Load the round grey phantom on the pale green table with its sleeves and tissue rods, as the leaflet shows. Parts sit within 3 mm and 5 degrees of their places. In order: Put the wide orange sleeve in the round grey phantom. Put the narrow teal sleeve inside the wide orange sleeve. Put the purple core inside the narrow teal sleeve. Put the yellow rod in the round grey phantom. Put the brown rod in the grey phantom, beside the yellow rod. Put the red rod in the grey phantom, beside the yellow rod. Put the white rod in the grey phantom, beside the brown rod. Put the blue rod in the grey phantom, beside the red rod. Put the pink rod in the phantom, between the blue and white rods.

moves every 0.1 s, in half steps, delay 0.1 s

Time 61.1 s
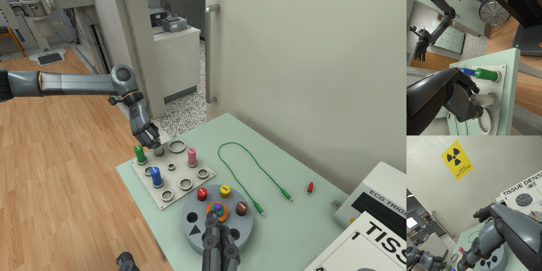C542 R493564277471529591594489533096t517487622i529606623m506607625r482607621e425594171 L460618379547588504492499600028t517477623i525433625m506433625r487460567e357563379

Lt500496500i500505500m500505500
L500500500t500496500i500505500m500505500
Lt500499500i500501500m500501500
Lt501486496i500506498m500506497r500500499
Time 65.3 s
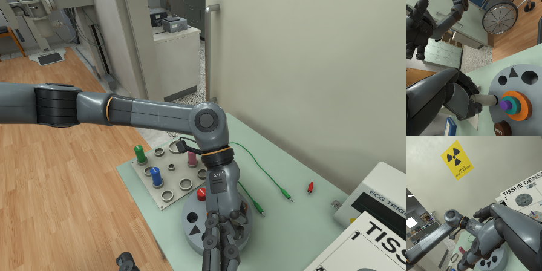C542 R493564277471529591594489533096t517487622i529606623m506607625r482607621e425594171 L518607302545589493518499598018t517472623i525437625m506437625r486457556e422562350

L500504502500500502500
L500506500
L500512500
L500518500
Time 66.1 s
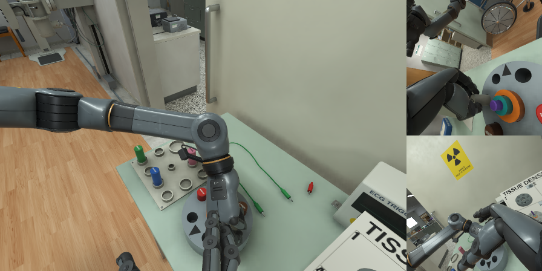C542 R493564277471529591594489533096t517487622i529606623m506607625r482607621e425594171 L518614302544589493518499598018t517472623i525437625m506437625r486457556e422565347

L498526500
L498516500
L500508500t504466486
hold
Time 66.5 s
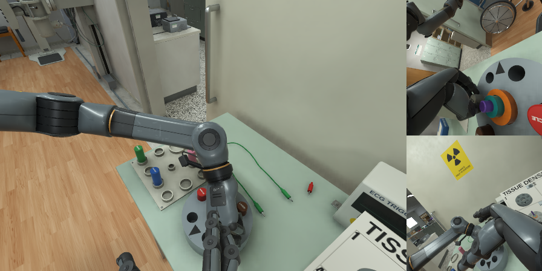C542 R493564277471529591594489533096t517487622i529606623m506607625r482607621e425594171 L518618302544589493518499598018t517472623i525437625m506437625r486457556e421566346

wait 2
L500500500t502482495i499510497m500509496
L500498500t501500500i500501500m500501500
Lt500501500i500499500m500499500
L500498500t500501500i500498500m500498500
L500494500t500501500i500498500m500498500
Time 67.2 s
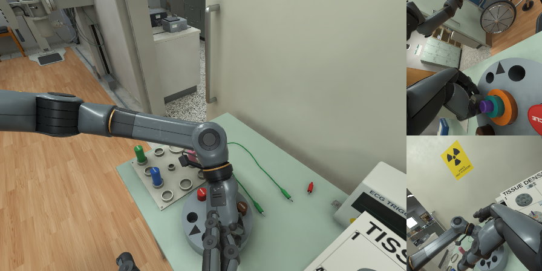C542 R493564277471529591594489533096t517487622i529606623m506607625r482607621e425594171 L518618302544589493518499598022t517475623i525436625m506436625r486457556e421566346

L500488500t500502500i500498500m500498500
L500474500t500507500i501492500m500492500r500501504
L496462504t500511500i501487500m500487500r500503506
L479450516t500508500r500502507
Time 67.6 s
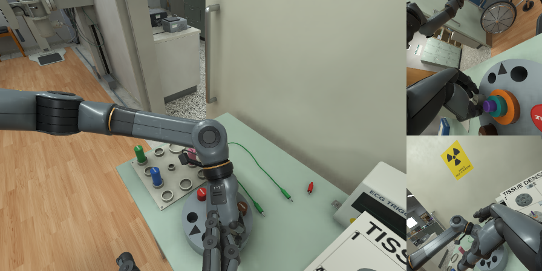C542 R493564277471529591594489533096t517487622i529606623m506607625r482607621e425594171 L518614302544589493518499598033t517479623i526430625m506430625r487458558e421564348

L460448531500498500500r500501506
L442466549500494498500r500500504
L429486558498492498500e425518566
L421498561498492500500r500500501e417520561
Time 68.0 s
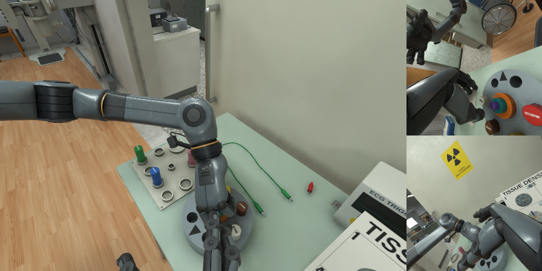C542 R493564276471528591594489533096t517487622i529606623m506607625r482607621e425595171 L509606310545589494515499599047t517485623i526421625m506421625r487460565e410565362

L423500561500492500500r500500501
L423502561500490500500
L421502561500490500500
L421500561500490500500
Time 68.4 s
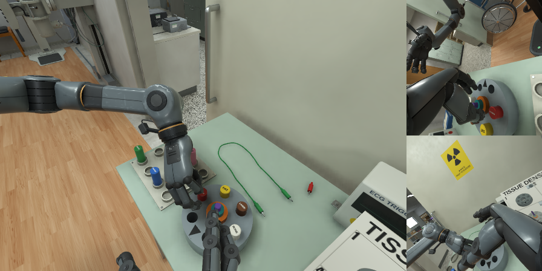C542 R493564277471529591594489533096t517487622i529606623m506607625r482607621e425595171 L492606324546589497508499600048t517485623i526421625m506421625r487460566e390566373

L421500561500492500500
L421502563500494502500
L425502560500494502500
L432506554
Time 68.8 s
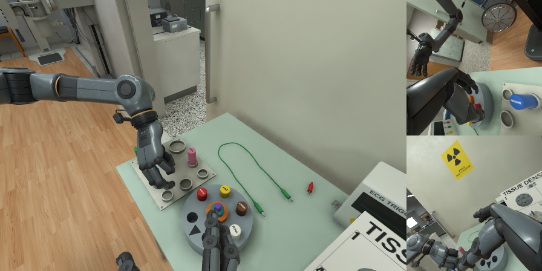C542 R493564277471529591594489533096t517487622i529606623m506607625r482607621e425595171 L472606339546589500501499600048t517485623i526421625m506421625r487460567e370562380

L443512545
L464522529500500500500
L485528515
L497524506
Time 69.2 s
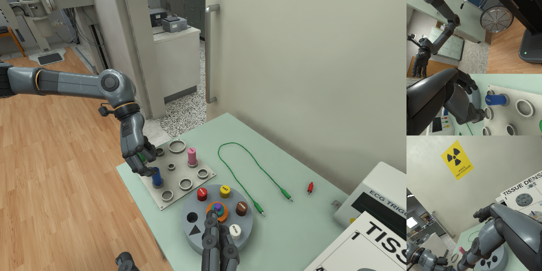C542 R492564277471529591594489533096t517487622i529606623m506607625r482607621e425595171 L464610346547589501501499600048t517485623i526421625m506421625r487460567e361561380

L500514500
hold
hold
L500500500
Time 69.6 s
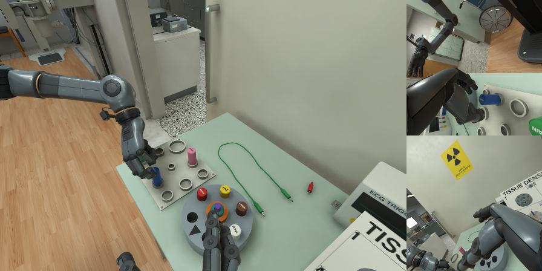C542 R493564277471529591594489533096t517487622i529606623m506607625r482607621e425595171 L464611346546589501501499600048t517485623i526421625m506421625r487460567e361562380

hold
hold
hold
L500508500t500495500i499505500m500506500
L502520500
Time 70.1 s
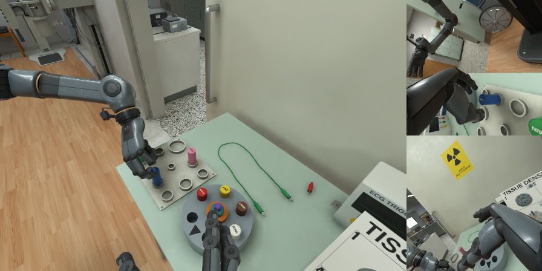C542 R493564277471529591594489533096t517487622i529606623m506607625r482607621e425595171 L464613346546589501501499600042t517483623i526424625m506424625r487460567e361562380

L502528500t500495500i499506500m500506500
L500528500t500496500i499506500m500506500
L500522500t500496500i499506500m500506500
L500514500t500496500i499506500m500506500
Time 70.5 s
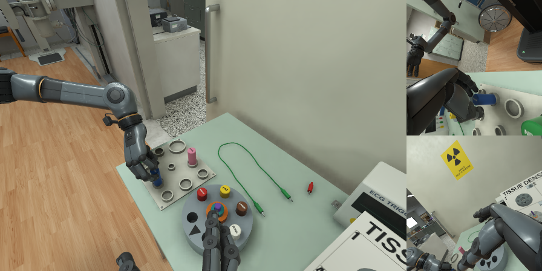C542 R493564277471529591594489533096t517487622i529606623m506607625r482607621e425595171 L464618346546589501501499600030t517478624i525431625m506432625r487460567e361564379

Lt500496500i499506500m500506500
Lt500496500i499506500m500506500
Lt500496500i499507499m500506499
Lt500501500i500501499m500506499
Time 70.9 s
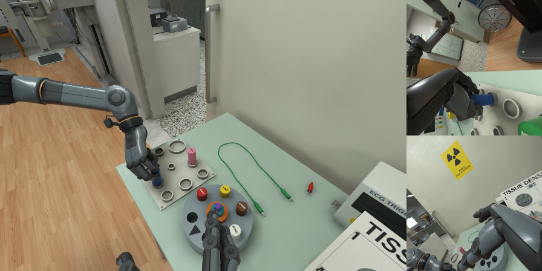C542 R493564277471529591594489533096t517487622i529606623m506607625r482607621e425595171 L464618346546589501501499600022t517476624i525437625m506438625r487460567e361565379

Lt501486497i499507498m500506497r500500499
Lt503471491i499513496m500511495r500500497
Lt505461484i499518493m500515492
Lt504464485i498519493m500516492r500500497
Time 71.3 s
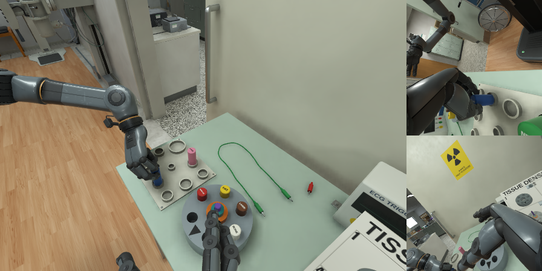C542 R493564277471529591594489533096t517487622i529606623m506607625r482607621e425595171 L464619346546589501501499600018t517473623i525438625m506439625r487460564e361565379

L500496500t504463484i498521492m500518491r500500497
L500484500r500500497
L500466498r500500497
L503442494
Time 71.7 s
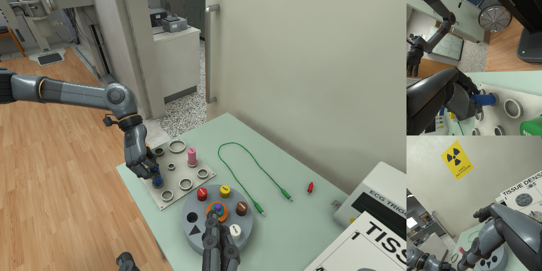C542 R493564277471529591594489533096t517487622i529606623m506607625r482607621e425595171 L464614345546589501501499600018t516473623i525438625m506439625r487460560e361563379

L513424485r500499497
L533428461
L549448440498500502500e564504497
L562472427t506464485r500499499
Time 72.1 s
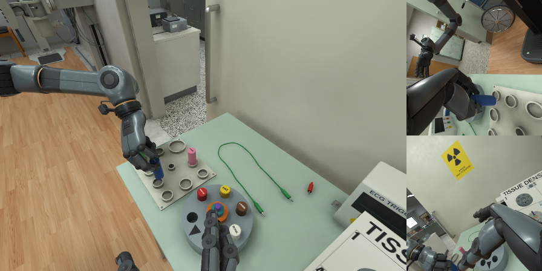C542 R492564277471529591594489533096t517487622i529606623m506607625r482607621e425595171 L470601338546589500501499600018t516473623i525438625m506439625r487459558e369560380

L568490422500500502500
L570498420500500502500
L568498422
L560500429
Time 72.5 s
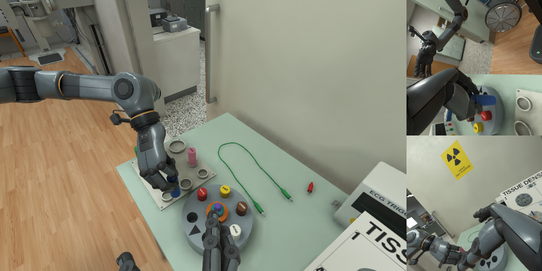C542 R493564277471529591594489533096t517487622i529606623m506607625r482607621e425595171 L485600321544590500501499600018t516473623i525438625m506439625r487458557e388563375

L551506440
L533518459
L515526483
L504524498
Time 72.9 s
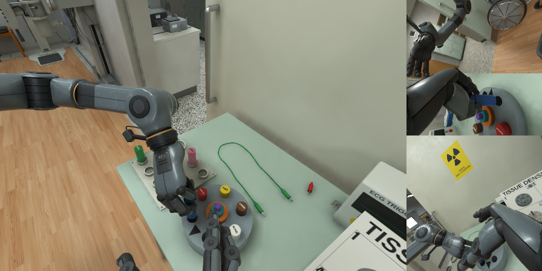C542 R493564276471529591594489533096t517487622i529606623m506607625r482607621e425595171 L493604312544590501501499600018t516473623i525438625m506439625r487458557e397565370

L500514500
hold
hold
hold
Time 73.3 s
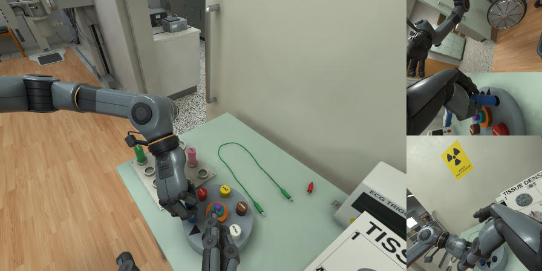C542 R493564277471529591594489533096t517487622i529606623m506607625r482607621e425595171 L493605312545590500501499600018t516473623i525438625m506439625r487458557e397566370

hold
L498500502
hold
hold
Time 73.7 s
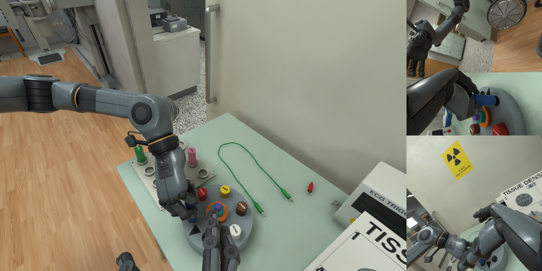C542 R493564277471529591594489533096t517487622i529606623m506607625r482607621e425595171 L493605312545590500501499600018t516473623i525438625m506439625r487458557e397566370

hold
L500504500502500504500
L502506500504500506500
L502506500504500504500
L502504502502500502500
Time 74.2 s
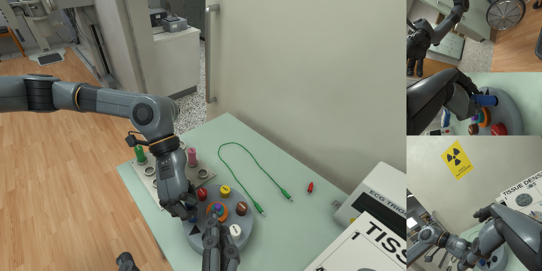C542 R493564277471529591594489533096t517487622i529606623m506607625r482607621e425595171 L493606312542591502501497600018t516473623i525438625m506439625r487458557e398565370

L500504502502500502500
L500508500
L500512500
L500518500
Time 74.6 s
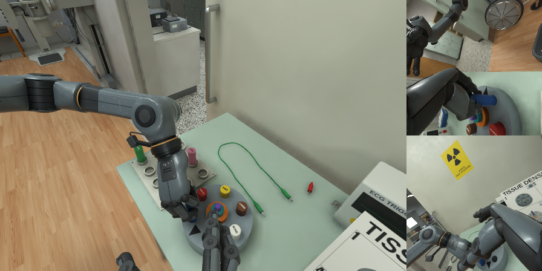C542 R493564277471529591594489533096t517487622i529606623m506607625r482607621e425595171 L493608312541591503501496600018t516473623i525438625m506439625r487458557e399565369

L500526500
L500532500
L498534500
L498532500
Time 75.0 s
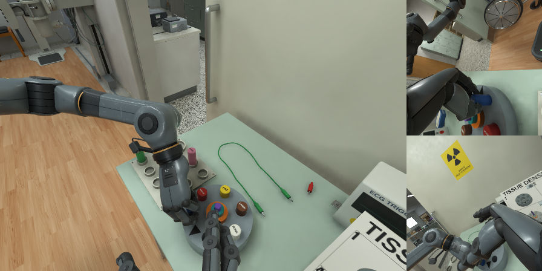C542 R493564277471529591594489533096t517487622i529606623m506607625r482607621e425595171 L493615312541591503501496600018t516473623i525438625m506439625r487458557e398568368

L500524500
L500516500
L500508500
hold
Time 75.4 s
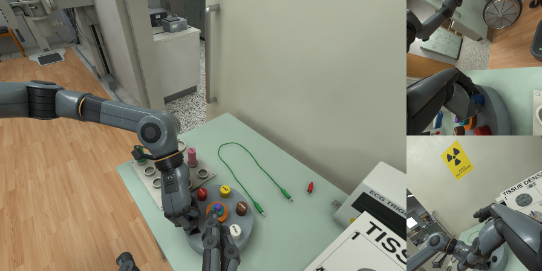C542 R493564277471529591594489533096t517487622i529606623m506607625r482607621e425595171 L493618312542591503501496600018t516473623i525438625m506439625r487458557e398569367

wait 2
Lt503480494i499511496m500509496
L500500500t500499500i500501500m500501500
Lt500501500i500499500m500499500
L500498500t500501500i500498500m500498500
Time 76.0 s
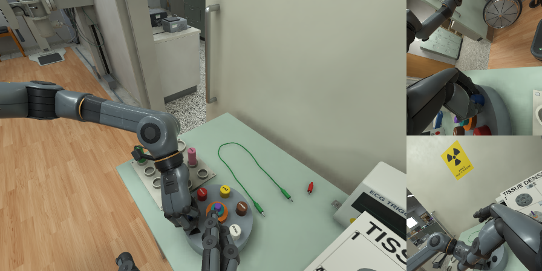C542 R493564277471529591594489533096t517487622i529606623m506607625r482607621e425595171 L493618312541591503501496600022t516475624i525437625m506438625r487458557e398569367

L500494500t500501500i500498500m500498500
L500488500t500502500i500497500m500498500
L500472500t500506499i501492499m500491499r500501504
L499460506t501510499i501487499m500486499r500502506
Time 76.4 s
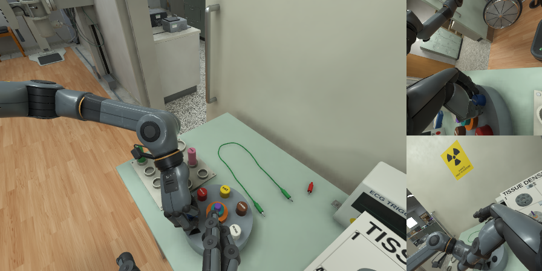C542 R493564277471529591594489533096t517487622i529606623m506607625r482607621e425595171 L493614312541591503501496600033t516480623i526430625m506431625r487459559e398568368

L499454534498500498500t501508500i501489500m500488500r500502506
L495460565498500496500t500504500r500501505
L493476589498500496500m500498500r500500504
L494492599500500494500
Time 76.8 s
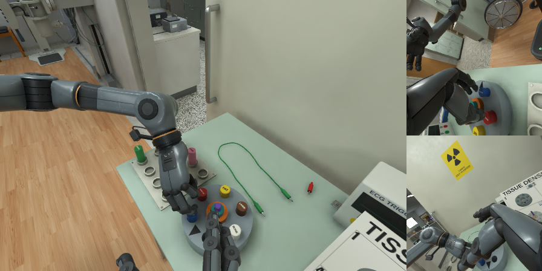C542 R493564276471529591594489533096t517487622i529606623m506607625r482607621e425595171 L492607324543590502501497600047t517485623i526422625m506422625r487460565e393565372

L495498605500500494500
L493500605500500494500
L492500603498500494500
L492500603498500494500
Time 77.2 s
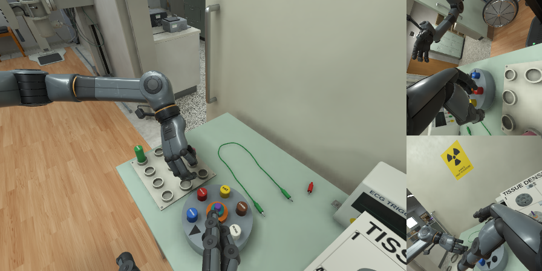C542 R493564277471529591594489533096t517487622i529606623m506607625r482607621e425595171 L491607347548588501501499600047t516486623i526422625m506422625r487460566e387564375

L494500597
L495504583
L499514556
L498522530502500500500
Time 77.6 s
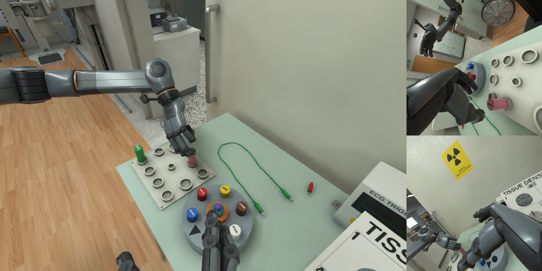C542 R493564277471529591594489533096t517487622i529606623m506607625r482607621e425595171 L491609365549587500501499600047t516486623i526422625m506422625r487460566e387563376

L499520510
L500514502
hold
hold
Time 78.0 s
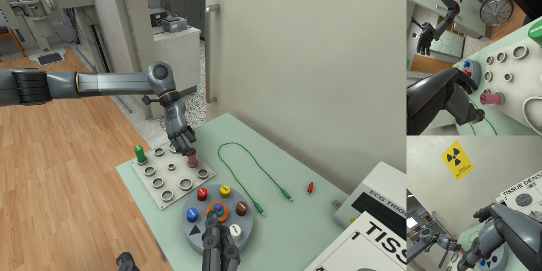C542 R493564277471529591594489533096t517487622i529606623m506607625r482607621e425595171 L491611366549587500501499600047t516486623i526422625m506422625r487460566e387564375

hold
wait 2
L498510500t500495501i500505500m500505500
L498520498
L498528498t500495500i499506500m500505500
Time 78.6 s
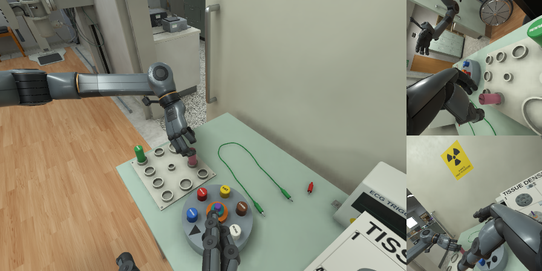C542 R493564277471529591594489533096t517487622i529606623m506607625r482607621e425595171 L490614366549587500501499600040t516482624i526425625m506425625r487460566e387565375

L500530500500498500500t500495500i499506500m500505500
L500522500t500495500i499506500m500505500
L500512500t500496500i499506500m500505500
Lt500495500i499506500m500505500
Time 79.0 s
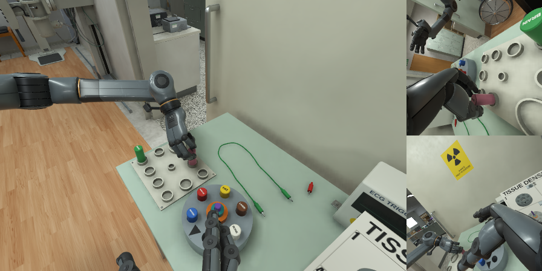C542 R493564277471529591594489533096t517487622i529606623m506607625r482607621e425595171 L490618366549587501500499600028t516477624i525433625m506431625r487460566e387566374

L500502500t500495500i499506500m500505500
Lt500495500i499506500m500505500
Lt501500500i500501500m500505500
L500500500t501491498i500505498m500503499
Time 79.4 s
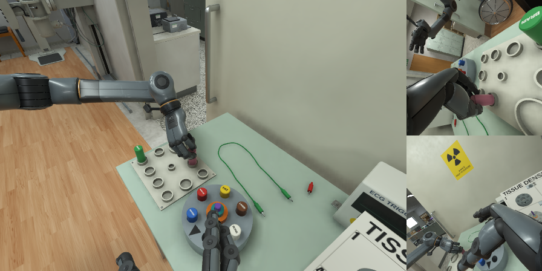C542 R493564277471529591594489533096t517487622i529606623m506607625r482607621e425595171 L490618366549587501500499600022t517475624i525437625m506437625r487460566e387566374

Lt502476493i499512496m500508496r500500498
Lt504464485i499518493m500514492r500500497
Lt505463484i498520492m500516492r500500497
L500496500t505463484i498521492m500517492r500500497
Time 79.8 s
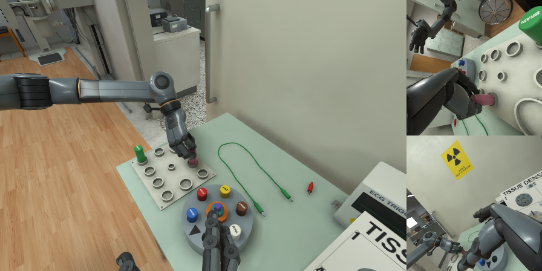C542 R493564277471529591594489533096t517487622i529606623m506607625r482607621e425595171 L490619366549587501500499600018t516471623i525437625m506436624r487460563e387566374

L500482500m500518492r500500497e500500500
L500462498t505464484r500500497
L501438492r500500497
L503418482
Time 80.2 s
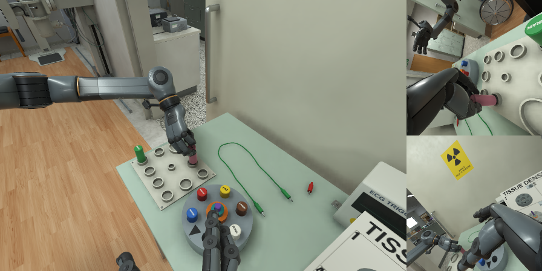C542 R493564277471529591594489533096t517487622i529606623m506607625r482607621e425595171 L491608365549587501500499600018t516471623i525437625m506436625r487460559e386564375

L508420455m500518491r500499498
L512436429
L519460408500500502500
L522484398r500499499
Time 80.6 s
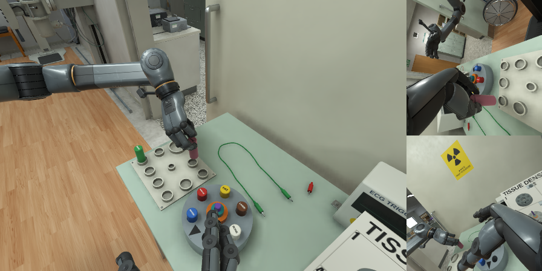C542 R493564277471529591594489533096t517487622i529606623m506607625r482607621e425595171 L493597348549587501500498600018t516471623i525437625m506436625r487459558e388560377

L521496392498502502500
L519500394
L519498394
L519500392500500500500
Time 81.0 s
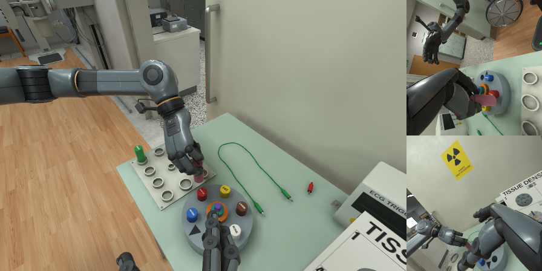C542 R493564277471529591594489533096t517487622i529606623m506607625r482607621e425595171 L497597328548588501501499600018t516471623i525437625m506436625r487458557e395561373

L519500394500500502500
L518502396
L516510406
L514522421e533518467
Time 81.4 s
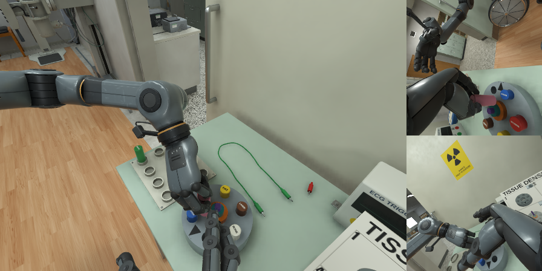C542 R493564277471529591594489533096t517487622i529606623m506607625r482607621e425595171 L501598306547588501501498600018t516471623i525437625m506436625r487458557e405562367

L508530451
L503536482
L500528498
L498516502
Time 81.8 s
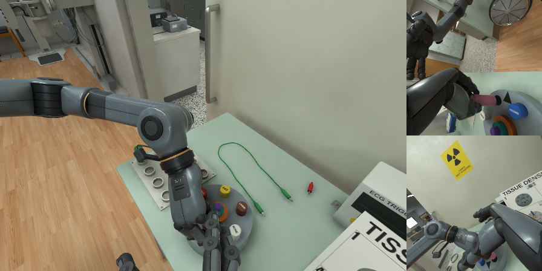C542 R493564277471529591594489533096t517487622i529606623m506607625r482607621e425595171 L502605300547588501501498600018t516471623i525437625m506436625r487458557e407565363

hold
hold
hold
hold
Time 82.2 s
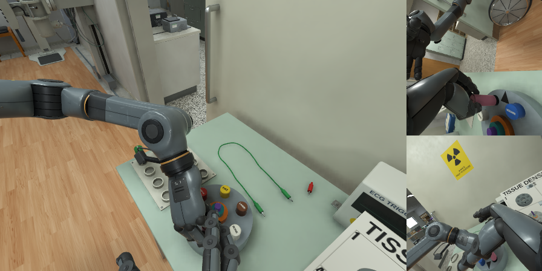C542 R493564277471529591594489533096t517487622i529606623m506607625r482607621e425595171 L502605300547588501501498600018t516471623i525437625m506436625r487458557e407566363

hold
L500504502498500502500
L500510502496500504500
L502512502
L502510500
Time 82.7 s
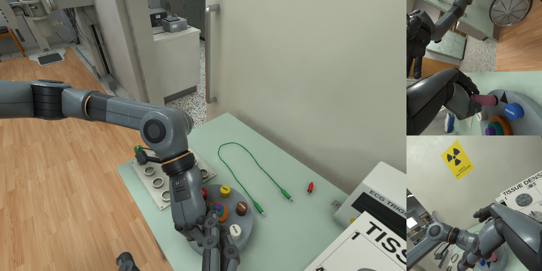C542 R493564277471529591594489533096t517487622i529606623m506607625r482607621e425595171 L502607300545589500501500600018t516471623i525437625m506436625r487458557e407567362

L500512500t507464485r500499499
L498518500
L500526500
L500532500
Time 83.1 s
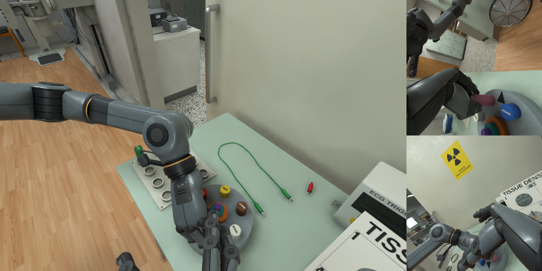C542 R493564277471529591594489533096t517487622i529606623m506607625r482607621e425595171 L502611300545589500501500600018t517471623i525437625m506436624r486457556e407568362

L500534500
L500532500
L500526500
L500516500
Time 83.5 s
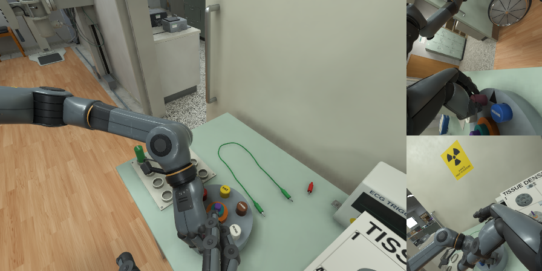C542 R493564277471529591594489533096t517487622i529606623m506607625r482607621e425595171 L502617300545589500501500600018t517471624i525437625m506437624r486457556e406571360

L500508500
hold
hold
Lt502481494i499511496m500509496
L500500500t501500500i500501500m500501500
